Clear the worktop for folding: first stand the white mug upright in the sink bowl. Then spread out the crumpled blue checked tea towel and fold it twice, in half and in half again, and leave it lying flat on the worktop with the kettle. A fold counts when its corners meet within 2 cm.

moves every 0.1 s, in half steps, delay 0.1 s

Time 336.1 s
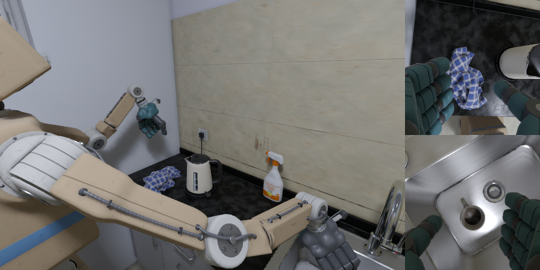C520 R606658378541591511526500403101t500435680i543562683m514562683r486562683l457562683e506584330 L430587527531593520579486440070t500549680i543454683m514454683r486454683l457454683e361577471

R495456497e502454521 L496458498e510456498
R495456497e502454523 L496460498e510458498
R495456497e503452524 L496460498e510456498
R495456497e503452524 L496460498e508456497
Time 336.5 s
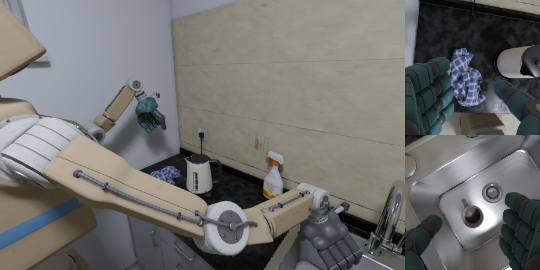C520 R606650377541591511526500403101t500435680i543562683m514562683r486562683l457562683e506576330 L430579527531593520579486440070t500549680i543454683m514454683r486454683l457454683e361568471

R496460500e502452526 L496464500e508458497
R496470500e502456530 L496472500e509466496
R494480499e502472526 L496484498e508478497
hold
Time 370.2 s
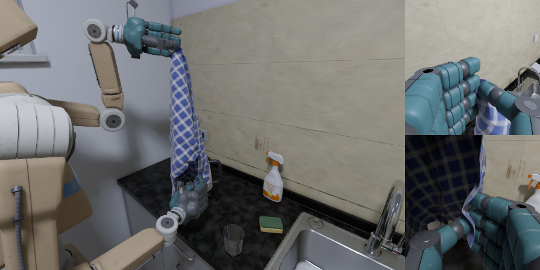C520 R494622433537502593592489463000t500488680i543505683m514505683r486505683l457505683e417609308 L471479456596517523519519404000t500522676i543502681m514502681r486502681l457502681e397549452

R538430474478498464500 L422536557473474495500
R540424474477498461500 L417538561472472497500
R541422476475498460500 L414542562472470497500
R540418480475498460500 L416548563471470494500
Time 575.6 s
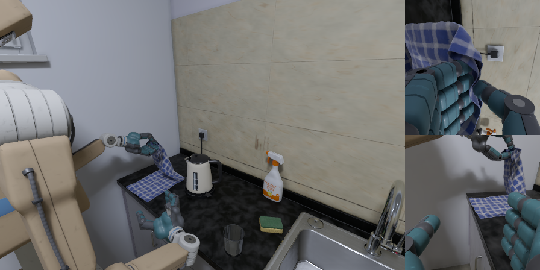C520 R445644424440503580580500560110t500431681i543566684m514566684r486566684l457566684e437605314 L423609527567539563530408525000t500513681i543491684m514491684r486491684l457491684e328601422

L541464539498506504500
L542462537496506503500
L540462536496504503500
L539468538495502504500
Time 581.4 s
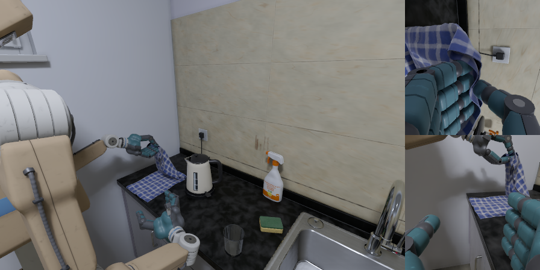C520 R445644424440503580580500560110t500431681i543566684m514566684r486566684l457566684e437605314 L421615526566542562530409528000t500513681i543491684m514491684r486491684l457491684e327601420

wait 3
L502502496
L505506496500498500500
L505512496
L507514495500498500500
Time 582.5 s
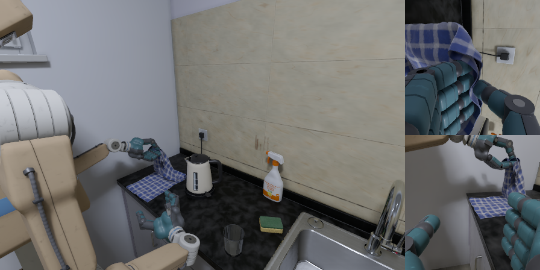C520 R445644424440503580580500560110t500431681i543566684m514566684r486566684l457566684e437605314 L423621525565542564530409529000t500513681i543491684m514491684r486491684l457491684e331602417

hold
L499498497
hold
hold
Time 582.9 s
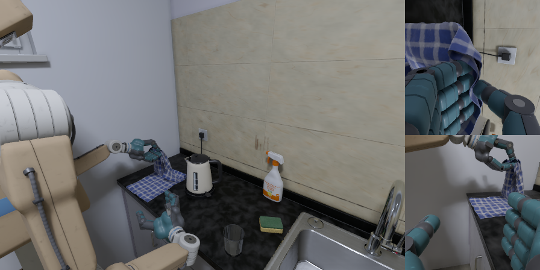C520 R445644424440503580580500560110t500431681i543566684m514566684r486566684l457566684e437605314 L423622525564542564530409530000t500513681i543491684m514491684r486491684l457491684e331603417

hold
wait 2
L493504492
L485512486
L478520477501498498500
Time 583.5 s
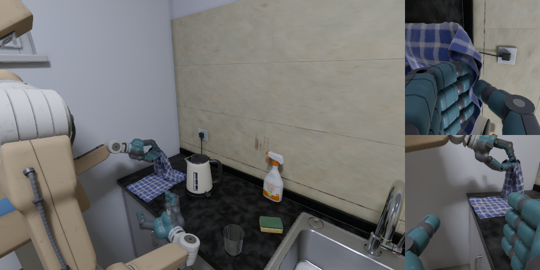C520 R445644424440503580580500560110t500431681i543566684m514566684r486566684l457566684e437605314 L422623524564542564530409530000t500513681i543491684m514491684r486491684l457491684e330603415

L473524470504498497500
L470530467503498499500
L469530468501498498500
L471530469502498496500
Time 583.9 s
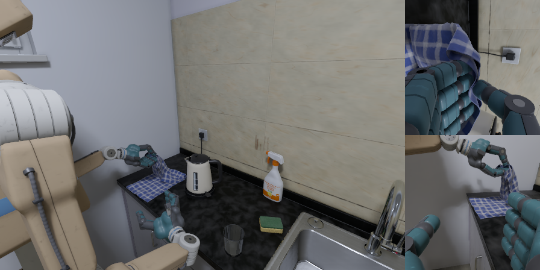C520 R445644424440503580580500560110t500431681i543566684m514566684r486566684l457566684e437605314 L416630518564540566528409529000t500513681i543491684m514491684r486491684l457491684e326604406

L471532469503498499500
L473532470503498499500
L474530471501498498500
L475532474
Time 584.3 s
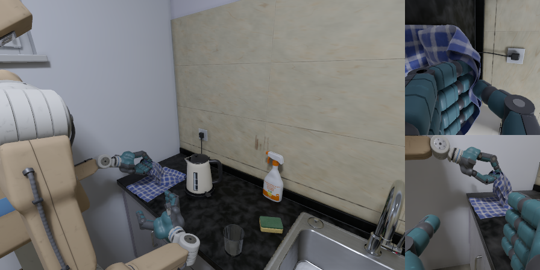C520 R445644424440503580580500560110t500431681i543566684m514566684r486566684l457566684e437605314 L410637512563539567527408528000t500513681i543491684m514491684r486491684l457491684e323605398

L477532475
L478532473501500498500
L478534473
L478534473
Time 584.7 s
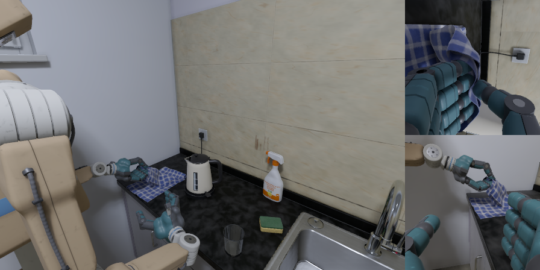C520 R445644424440503580580500560110t500431681i543566684m514566684r486566684l457566684e437605314 L405645506563538568526407528000t500513681i543491684m514491684r486491684l457491684e320605392

L478532473
L479532476
L481530479
L485526481
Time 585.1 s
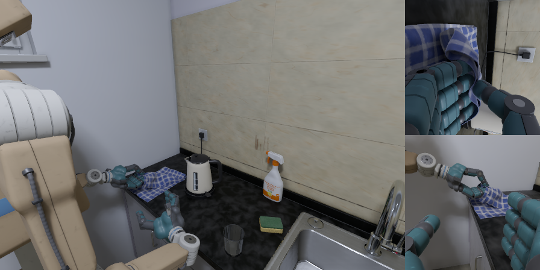C520 R445644424440503580580500560110t500431681i543566684m514566684r486566684l457566684e437605314 L401652501563538568526407528000t500513681i543491684m514491684r486491684l457491684e318604388

L485526481
L485526481
L485524481
L488520485
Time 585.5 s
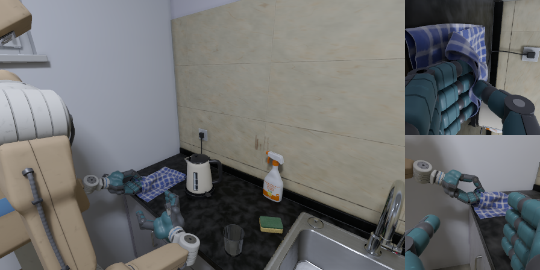C520 R445644424440503580580500560110t500431681i543566684m514566684r486566684l457566684e437605314 L398659497563538568526407528000t500513681i543491684m514491684r486491684l457491684e317604385

L488518487
L493508492
L497502496502500501500
hold
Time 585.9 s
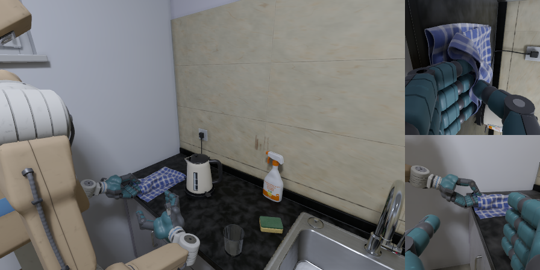C520 R445644424440503580580500560110t500431681i543566684m514566684r486566684l457566684e437605314 L396662495563538568526407527000t500513681i543491684m514491684r486491684l457491684e317604385

hold
hold
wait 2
Lt500472485
L500496500498500499500t500480489i500507496m500507496r500507496l500507496
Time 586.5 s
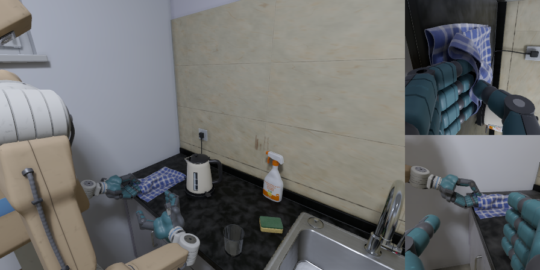C520 R445644424440503580580500560110t500431681i543566684m514566684r486566684l457566684e437605314 L396662495563537568526407527000t500513681i543491684m514491684r486491684l457491684e317604385

L500496500497500501500t500496496i500497498m500497498r500497498l500497498
L501494503498500504500t500508500i500490500m500490500r500490500l500490500
L499496502498500504500t500510500m500490500r500490500
L499496502t500512501i500493501m500491501r500491501l500493501
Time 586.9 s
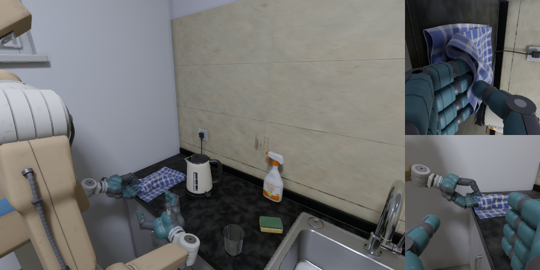C520 R445644424440503580580500560110t500431681i543566684m514566684r486566684l457566684e437605314 L396662496563540567527408529007t500517680i543484683m514484683r486484683l457484683e317604385

L504496497t500507500m500496500r500496500
L510496494t500503500m500499500r500499500
L513498491
L517498489
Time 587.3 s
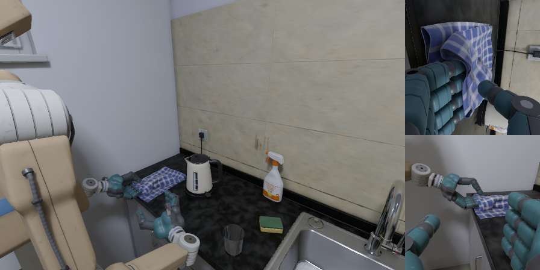C520 R445644424440503580580500560110t500431681i543566684m514566684r486566684l457566684e437605314 L398662495563540567528408529016t500523680i543481684m514481684r486481684l457481684e319604385

L517496489
L517496489
L518496487498500499500
L519498489
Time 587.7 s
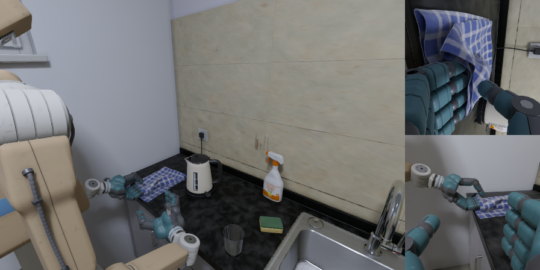C520 R445644424440503580580500560110t500431681i543566684m514566684r486566684l457566684e437605314 L402662493562540567527408529016t500523680i543481684m514481684r486481684l457481684e322604382

L519498489
L517498489
L513496491
L511496492
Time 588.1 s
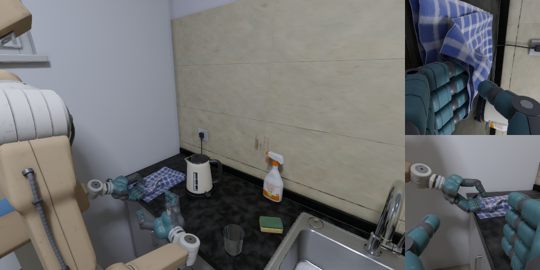C520 R445644424440503580580500560110t500431681i543566684m514566684r486566684l457566684e437605314 L406662491562540567527409530016t500523680i543481684m514481684r486481684l457481684e326604381

hold
hold
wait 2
L498498499t500498500i500503500m500503500r500503500l500503500
L498500499t500496500i500505500m500505500r500505500l500505500
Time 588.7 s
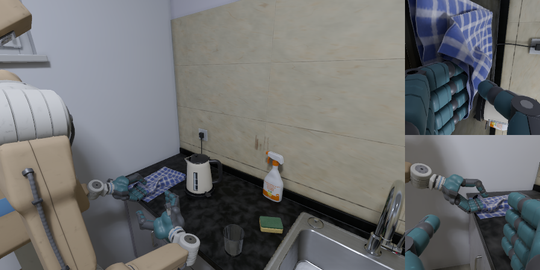C520 R445644424440503580580500560110t500431681i543566684m514566684r486566684l457566684e437605314 L407662490563540567527409530016t500523680i543481684m514481684r486481684l457481684e326604380

Li500505500m500505500r500505500l500505500
L498500499t500496501i500505500m500505500r500505500l500505500
L498500499t500496501i500505500m500505500r500505500l500505500
L500502500t500496500i500505500m500505500r500505500l500505500
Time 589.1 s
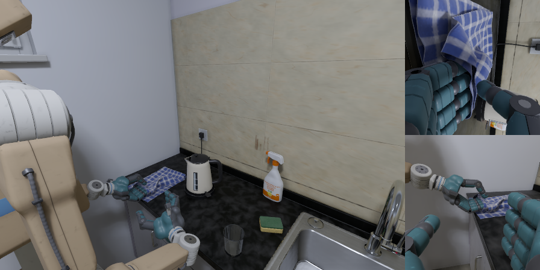C520 R445644424440503580580500560110t500431681i543566684m514566684r486566684l457566684e437605314 L407662491563540567527409530007t500519680i543486684m514486684r486486684l457486684e326604381

Lt500495500i500505500m500505500r500505500l500505500
L499500497t500494500i500506500m500506500r500506500l500506500
L499500497i500506500m500506500r500506500l500506500
L498500499t500494500i500505500m500505500r500505500l500505500
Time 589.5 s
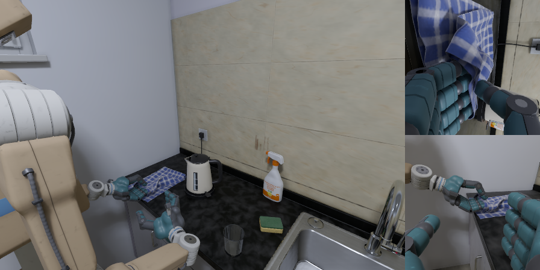C520 R445644424440503580580500560110t500431681i543566684m514566684r486566684l457566684e437605314 L407663491563540567527409530000t500516681i543492684m514492684r486492684l457492684e326604381

Lt500488495i500506497m500506497r500506497l500506497
L498498499t500477489i500510495m500510495r500510495l500510495
Lt500469483i500514493m500514493r500514493l500514493
L498496499
L500488504
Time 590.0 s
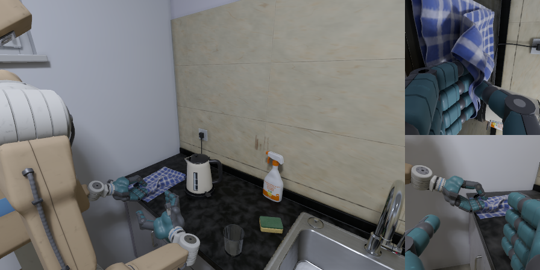C520 R445644424440503580580500560110t500431681i543566684m514566684r486566684l457566684e437605314 L407663491563540567527408530000t500515681i543493684m514493684r486493684l457493684e326605381

L503480513
L508466524
L510452532499502502500
L512444538
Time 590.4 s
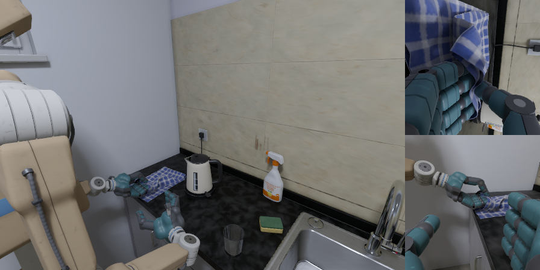C520 R445644424440503580580500560110t500431681i543566684m514566684r486566684l457566684e437605314 L409656496563541566528409530000t500515681i543493684m514493684r486493684l457493684e326605385

L511444539
L513444540
L514444539500502500500
L516444539
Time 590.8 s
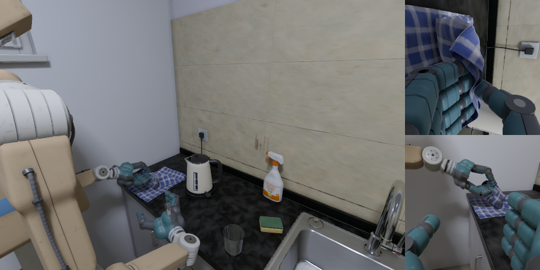C520 R445644424440503580580500560110t500431681i543566684m514566684r486566684l457566684e437605314 L412645505563542565529409530000t500515681i543493684m514493684r486493684l457493684e326605393

L519442541
L526440542499502502500
L529438544
L533436546499504502500
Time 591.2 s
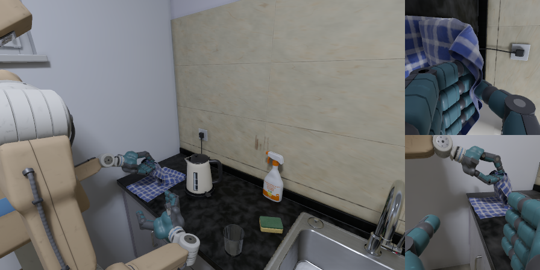C520 R445644424440503580580500560110t500431681i543566684m514566684r486566684l457566684e437605314 L418632515564543564530410530000t500515681i543493684m514493684r486493684l457493684e329605404

L534436547499504502500
L536436548499504502500
L535436545499504502500
L535436545500504500500
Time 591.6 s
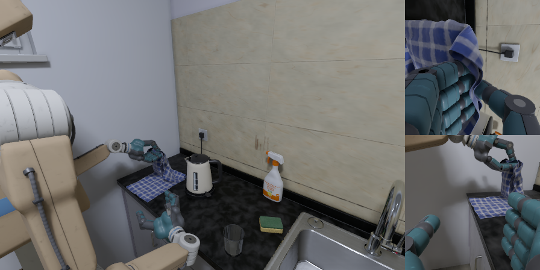C520 R445644424440503580580500560110t500431681i543566684m514566684r486566684l457566684e437605314 L426619526565544562532410530000t500515681i543493684m514493684r486493684l457493684e333602420

L537436546500506500500
L537436546499508502500
L536438548499506502500
L538448549499504502500
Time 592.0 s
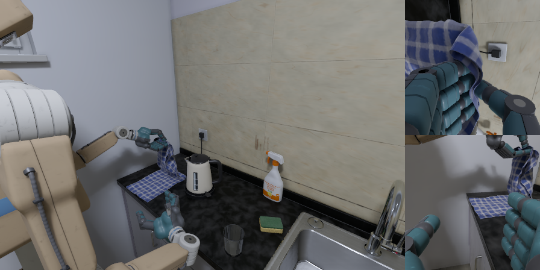C520 R445644424440503580580500560110t500431681i543566684m514566684r486566684l457566684e437605314 L435606537567545558535411529000t500515681i543493684m514493684r486493684l457493684e339595436

L541458548499502502500
L543470547499502502500
L544482545498502504500
L544490545498504504500
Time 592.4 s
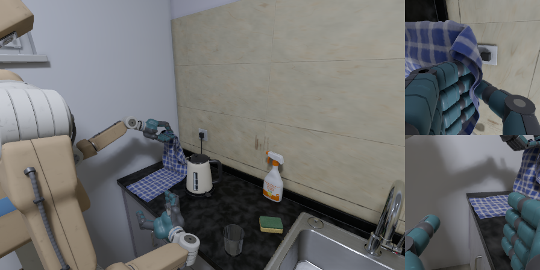C520 R445644424440503580580500560110t500431681i543566684m514566684r486566684l457566684e437605313 L444600548568548556537412530000t500515681i543493684m514493684r486493684l457493684e348586448

L544494545499504502500
L543498544499504502500
L540498541499504502500
L529498531
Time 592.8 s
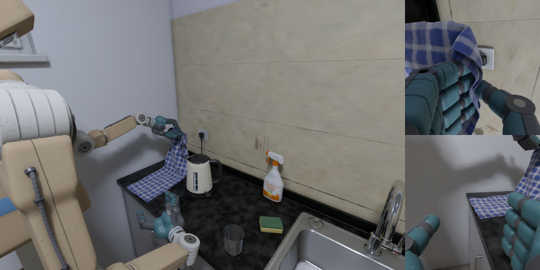C520 R445644424440504580580500560110t500431681i543566684m514566684r486566684l457566684e437605313 L454600559569549553539413530000t500515681i543493684m514493684r486493684l457493684e358574458

L518498518500502500500
L506498505
hold
hold
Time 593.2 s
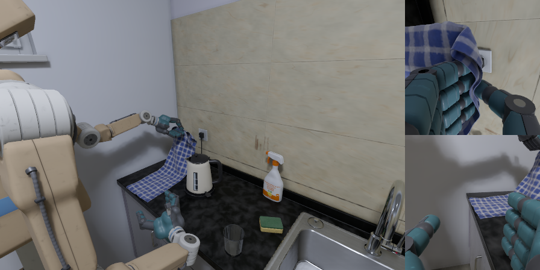C520 R445644424440503580580500560110t500431681i543566684m514566684r486566684l457566684e437605313 L457600562570549552540413530000t500514681i543493684m514493684r486493684l457493684e361570460

hold
hold
hold
hold
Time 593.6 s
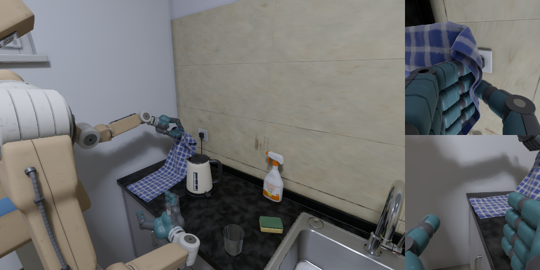C520 R445644424440503580580500560110t500431681i543566684m514566684r486566684l457566684e437605313 L457601562570549552539413530000t500514681i543493684m514493684r486493684l457493684e361570460

hold
hold
hold
hold
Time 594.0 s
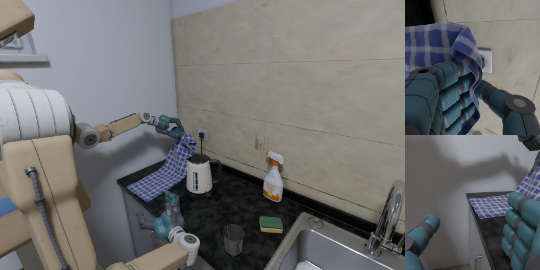C520 R445644424440503580580500560110t500431681i543566684m514566684r486566684l457566684e437605313 L457601562570549552539413530000t500514681i543493684m514493684r486493684l457493684e361570460

hold
hold
L490494488500498500500
L481492479
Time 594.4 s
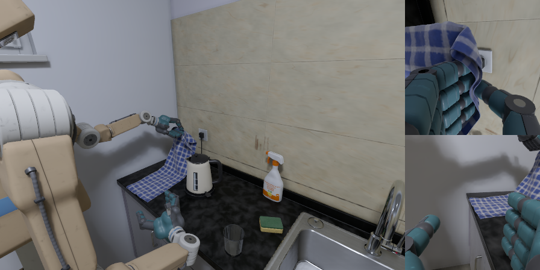C520 R445644424440503580580500560110t500431681i543566684m514566684r486566684l457566684e437604313 L456601561569550553539413530000t500514681i543493684m514493684r486493684l457493684e360571460

L467490468500496500500
L457490460500494500500
L455496457501496498500
L457502458501496498500
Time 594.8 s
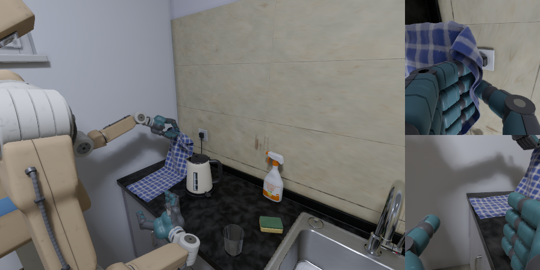C520 R445644424440503580580500560110t500431681i543566684m514566684r486566684l457566684e437605313 L448599554567549555538413531000t500514681i543493684m514493684r486493684l457493684e352581453

L458510458501496498500
L462514460
L464520461504500497500
L464522461504500497500
